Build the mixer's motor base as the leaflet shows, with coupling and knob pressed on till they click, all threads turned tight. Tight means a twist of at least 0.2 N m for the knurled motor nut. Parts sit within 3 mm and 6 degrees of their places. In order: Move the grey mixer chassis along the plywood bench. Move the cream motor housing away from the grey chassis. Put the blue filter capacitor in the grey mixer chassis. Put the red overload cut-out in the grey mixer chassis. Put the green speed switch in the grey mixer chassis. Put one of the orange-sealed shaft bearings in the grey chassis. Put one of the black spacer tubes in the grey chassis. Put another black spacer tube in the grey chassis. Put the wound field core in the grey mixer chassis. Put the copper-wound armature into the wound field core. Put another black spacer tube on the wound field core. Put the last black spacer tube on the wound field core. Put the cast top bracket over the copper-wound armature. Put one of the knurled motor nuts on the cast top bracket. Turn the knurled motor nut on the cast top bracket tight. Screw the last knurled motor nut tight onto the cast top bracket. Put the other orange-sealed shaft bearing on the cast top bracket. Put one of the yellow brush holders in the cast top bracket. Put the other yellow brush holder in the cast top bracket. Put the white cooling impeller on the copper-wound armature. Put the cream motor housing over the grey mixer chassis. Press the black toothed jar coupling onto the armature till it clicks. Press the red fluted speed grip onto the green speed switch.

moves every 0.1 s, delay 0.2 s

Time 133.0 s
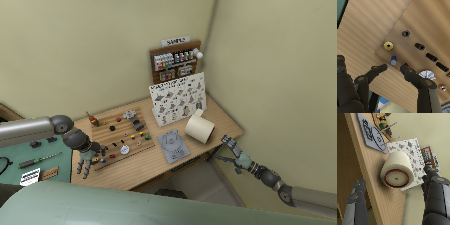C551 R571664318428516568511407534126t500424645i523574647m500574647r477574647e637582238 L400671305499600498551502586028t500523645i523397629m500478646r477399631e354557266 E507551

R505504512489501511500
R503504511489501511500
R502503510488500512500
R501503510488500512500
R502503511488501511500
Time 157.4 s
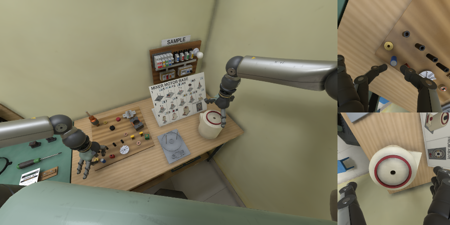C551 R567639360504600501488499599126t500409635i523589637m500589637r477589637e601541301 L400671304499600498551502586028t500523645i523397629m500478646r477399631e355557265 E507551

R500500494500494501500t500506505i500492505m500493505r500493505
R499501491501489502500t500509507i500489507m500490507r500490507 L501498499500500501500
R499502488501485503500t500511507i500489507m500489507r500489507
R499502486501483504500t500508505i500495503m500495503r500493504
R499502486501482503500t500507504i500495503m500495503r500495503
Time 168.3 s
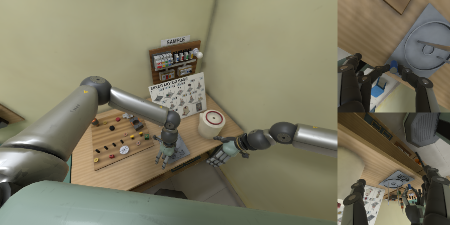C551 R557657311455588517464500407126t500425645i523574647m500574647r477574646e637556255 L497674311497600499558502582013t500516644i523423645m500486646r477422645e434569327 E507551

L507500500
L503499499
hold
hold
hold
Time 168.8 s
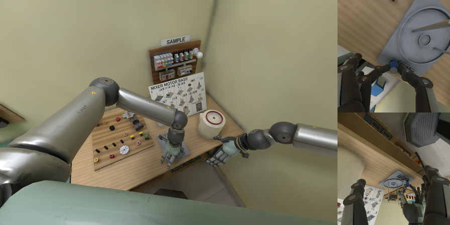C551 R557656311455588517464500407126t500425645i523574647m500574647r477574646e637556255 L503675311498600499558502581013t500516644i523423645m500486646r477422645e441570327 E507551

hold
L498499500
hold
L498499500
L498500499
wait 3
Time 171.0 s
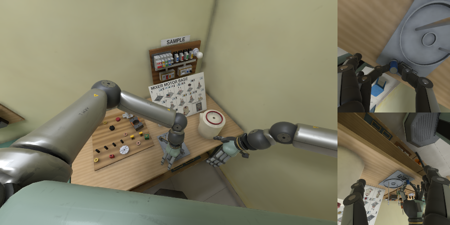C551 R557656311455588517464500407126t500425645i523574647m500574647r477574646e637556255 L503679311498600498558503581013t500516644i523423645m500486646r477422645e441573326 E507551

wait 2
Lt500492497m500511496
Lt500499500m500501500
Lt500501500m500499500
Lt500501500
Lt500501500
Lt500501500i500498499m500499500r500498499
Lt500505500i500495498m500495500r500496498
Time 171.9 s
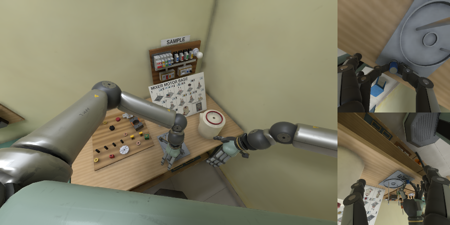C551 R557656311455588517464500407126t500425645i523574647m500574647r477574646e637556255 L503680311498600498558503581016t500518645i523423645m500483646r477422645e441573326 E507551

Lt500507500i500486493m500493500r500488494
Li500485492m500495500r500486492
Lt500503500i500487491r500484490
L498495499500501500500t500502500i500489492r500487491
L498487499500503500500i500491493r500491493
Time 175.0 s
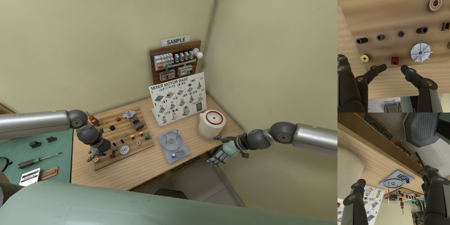C551 R557656312455588517464500407126t500425645i523574647m500574647r477574646e638556255 L410671311498600499598502520031t500525645i523399631m500476646r477400632e359558278 E507551

L502499499
hold
hold
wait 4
L500506499
L500513499501499500500
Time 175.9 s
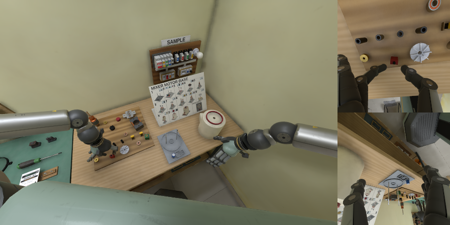C551 R557656312455588517464500407126t500425645i523574647m500574647r477574646e638556255 L411671311498600499598502520031t500525645i523399631m500476646r477400632e359559279 E507551

L500516499
L499516499
L499512499
L500507499
L501503499
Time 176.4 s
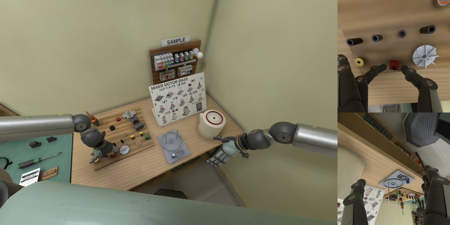C551 R557656312455588517464500407126t500425645i523574647m500574647r477574646e638556255 L411678311498600500598502521031t500525645i523399631m500476646r477400632e361561281 E507551

hold
L500499499
Lt500499500i500498498m500501500r500497497
Lt500495500m500504500
hold
Lt500495500m500504500r500497497
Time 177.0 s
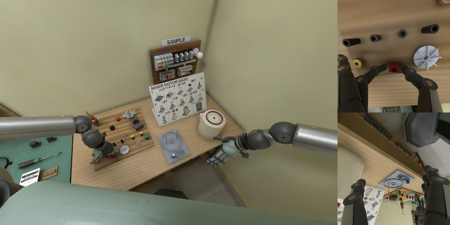C551 R557656312455588517464500407126t500425645i523574647m500574647r477574646e638556255 L411680311498600500598502521030t500525645i523399631m500477646r477400632e361562282 E507551

Lt500495500m500504500
Lt500496500m500504500
Lt500495500m500504500
Lt500497499i500498498m500505498r500497497
Lt500492497i500501500m500514495r500500499
Lt500486494i500504503m500522490r500503502
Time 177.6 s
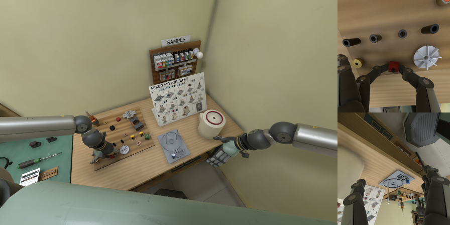C551 R557656312455588517464500407126t500425645i523574647m500574647r477574646e638556255 L411680311498600500598502521019t500519645i523400631m500482647r477401632e361562282 E507551

L500499499t500485494i500506504m500523490r500505504
L500494499t500484494i500505503m500523490r500504503
L500488499i500502502r500503502
L500485499
L500485498t500485494i500499499
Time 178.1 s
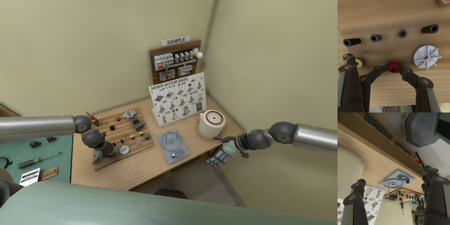C551 R557656311455588517464500407126t500425645i523574647m500574647r477574646e638556255 L411679311498600500598502521016t500517645i523410639m500483646r477409638e361561281 E507551

L500488499
L500492500i500502501r500498499
Li500504502
Li500505503
hold
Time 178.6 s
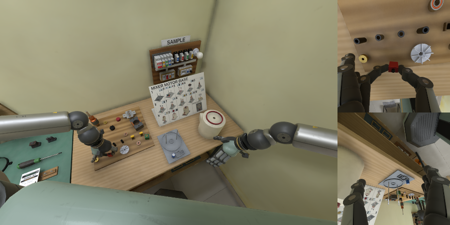C551 R557656312455588517464500407126t500425645i523574647m500574647r477574646e638556255 L411673311498600500598502521016t500517645i523411640m500483646r477413641e359559279 E507551

Li500504502
L500498499500499501500
L501492499500497500500
L503484499500494500500i500502501
L508476499500488500500
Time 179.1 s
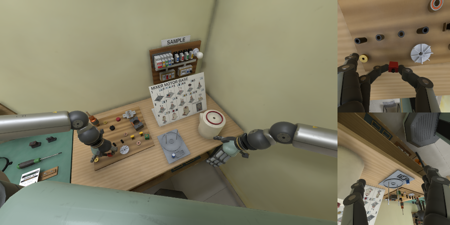C551 R557656312455588517464500407126t500425645i523574647m500574647r477574646e638556255 L411672311497600500598503521016t500517645i523418643m500483646r477411640e360559279 E507551

L516472500500484500500
L528478502500482500500e511493524
L538486502500481500500e520495537
L545493503500481500500e528497545
L550497504500481500500
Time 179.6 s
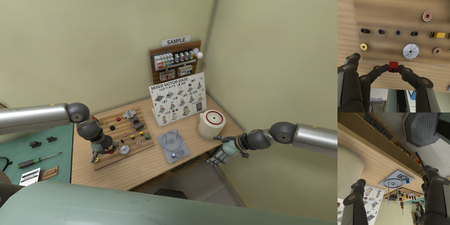C551 R557656312455588517464500407126t500425645i523574647m500574647r477574646e638556255 L418661311498600500590502543016t500517645i523419644m500483646r477411640e361556282 E507551

L551498503500481500500
L551498502500481500500
L551498502500481499500
L551498502500481499500e549496537
L549498502501481500500e552492534
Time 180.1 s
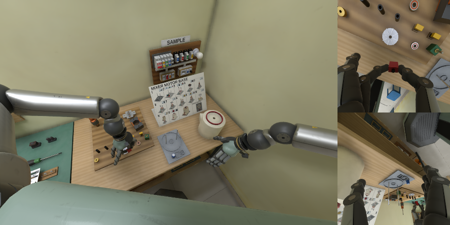C551 R557657311455588517464500407126t500425645i523574647m500574647r477574646e638556255 L444659313498600499570503572016t500517645i523420644m500483646r477411640e380557306 E507551

L549498503501481500500e552497528
L550499503500481499500e550502522
L549498503500481499500e552497519
L550497503500481500500e554493516
L549498502500481500500e549500511
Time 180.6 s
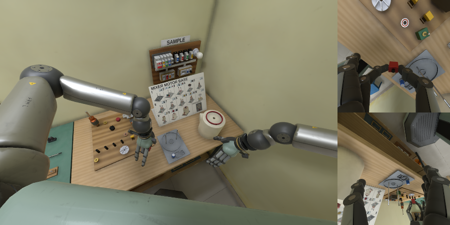C551 R557657311455588517464500407126t500425645i523574647m500574647r477574646e637556255 L472659314498600498540503592016t500517645i523420644m500483646r477411640e407556323 E507551

L550498502500481499500e546506507
L548499502500481499500e548499505
L545502502500481500500e549495502
L540506503500481500500
L534513502500481500500
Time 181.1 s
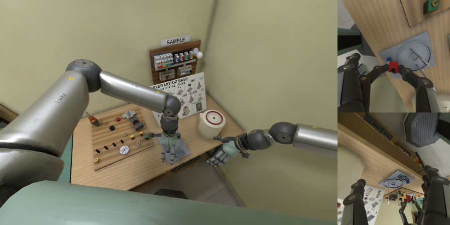C551 R557657311455588517464500407126t500425645i523574647m500574647r477574646e637556254 L499658316499600497505503600016t500517645i523420644m500483646r477411640e435555329 E507551

L525519501500482500500
L516523501501484499500
L509524500501487499500
L504523499500489500500
L502520499500492500500
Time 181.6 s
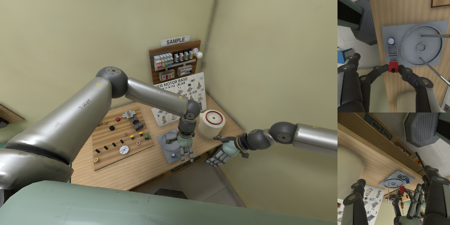C551 R556656311455588517464500407126t500425645i523574647m500574647r477574646e637556255 L516666317499600496471503596016t500517645i523420644m500483646r477411640e451562327 E507551

L500513499501496500500
L499508499501498500500
hold
hold
hold
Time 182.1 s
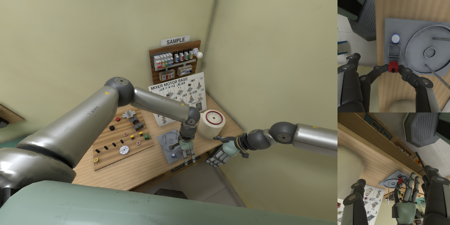C551 R556656311455588517464500407126t500425645i523574647m500574647r477574646e637556255 L518676317499600497459502591016t500517645i523420644m500483646r477411640e454569326 E507551

hold
hold
L498499499
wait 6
L499500499500500499500
L499502499
L498504499500500499500
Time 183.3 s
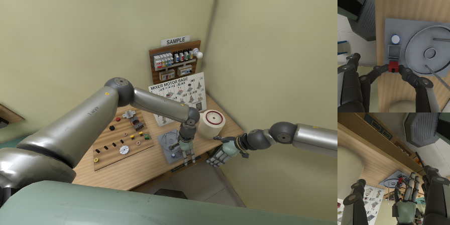C551 R556656311455588517464500407126t500425645i523574647m500574647r477574646e637556255 L518676317499600497459502591016t500517645i523420644m500483646r477411640e453569326 E507551

L499505500
L499504500
L499504499
L499505499
L499505499
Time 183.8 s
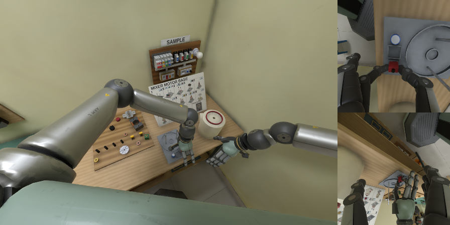C551 R556656311455588517464500407126t500425645i523574647m500574647r477574646e637556255 L518678317500600497459503591016t500517645i523420644m500483646r477411640e453571325 E507551

L499503499
L499501499
hold
hold
L499499499
hold
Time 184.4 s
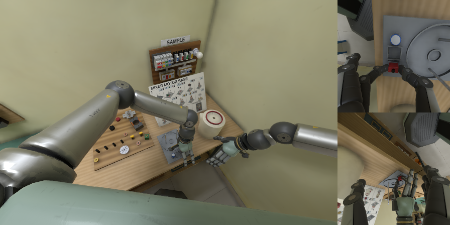C551 R556657311455588517464500407126t500425645i523574647m500574647r477574646e637556255 L518680317500600497459503591016t500517645i523420644m500483646r477411640e453572325 E507551

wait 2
Lt500491497i500501500m500514495
Lt500498499i500501500m500503499
Lt500501500i500499500m500499500
Li500499500
Lt500501500
Lt500501500m500499500
Lt500504500m500496500
Lt500509500i500490494m500493500r500494496
Lt500507500i500487492m500495500r500493495
Li500487492r500494495
Li500488491r500494495
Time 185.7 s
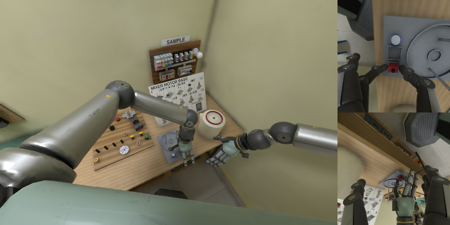C551 R556656311455588517464500407126t500425645i523574647m500574647r477574646e637556255 L518680317500600497459503591027t500522645i523417643m500478646r477410639e453572325 E507551

Li500491493
L499497499t500502500i500496496m500499500r500494495
L499489499i500496496r500495496
L498477499t500501500i500497497m500499500
L498462500r500496497
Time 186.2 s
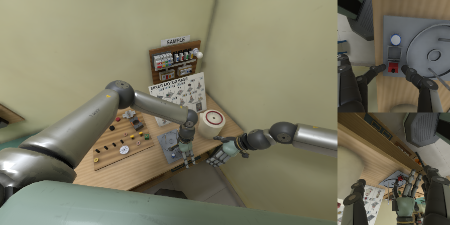C551 R556656311455588517464500407126t500425645i523574647m500574647r477574646e637556255 L518680317500600497459503591034t500527645i523401632m500475646r477404635e453572325 E507551

L498451500500501500500r500496496
L497446500500502500500i500499499e496457505
L490448503500503500500r500496496e489456505
L476457509500505500500r500496496e473470503
L463470515500506500500r500496496e462478502
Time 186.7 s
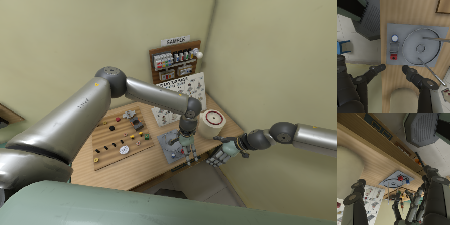C551 R557656311455588517464500407126t500425645i523574647m500574647r477574646e637556254 L517658318501600497460503592036t500528645i523398630m500474646r477401632e450557328 E507551

L453487519499506500500e456488500
L450499521499505500500
L449506521500505500500
L450508520500505500500r500496496
L450508520500505500500
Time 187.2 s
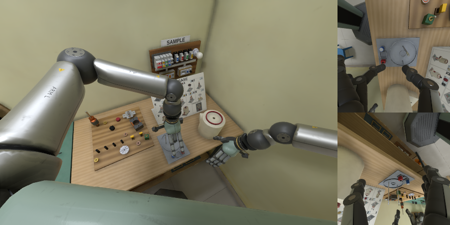C551 R556657311455588517464500407126t500425645i523574647m500574647r477574646e637556255 L498647326501600497470504595036t500528645i523398629m500474646r477401633e429547328 E507551

L450508520501505500500
L450510520501504500500r500496496e466498488
L455513518500504500500e472501489
L466519514500504500500
L477525509500504500500r500496496
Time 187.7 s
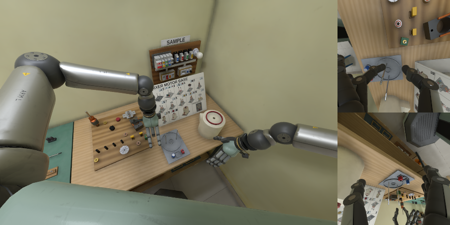C551 R557657311455588517464500407126t500425645i523574647m500574647r477574646e638556254 L471652338501600497479503598036t500528645i523398629m500474646r477402633e406548323 E507551

L487525504500503500500
L494520502501502500500
L498514500
L500507499r500494494
hold
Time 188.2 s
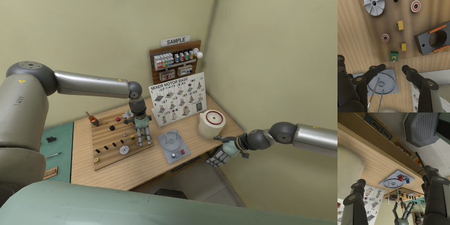C551 R557656311455588517464500407126t500425645i523574647m500574647r477574646e638556254 L460663343501600497485503599036t500528645i523398629m500474646r477402633e401553320 E507551

L499500499r500496496
Lr500496496
hold
Lr500496496
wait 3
L500507498r500496496
L501515497
